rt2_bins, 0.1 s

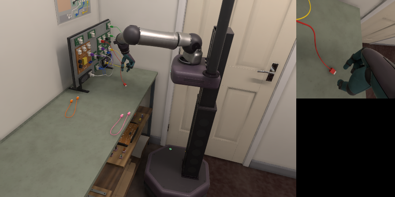R 497 -171 977, 19 31 -93, -63 -69 -36, 17, tips 15 24 124, 15 69 125, 6 44 74, -10 40 66, -21 39 60. Base. Camera 120 1258 1667, 11 -84 -53, -98 -17 7

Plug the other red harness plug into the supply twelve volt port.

0 126 129 116 129 135 136 208 128 128 128 128 128 128 128 128 128 128 128 128 128 128 128 128 128 128
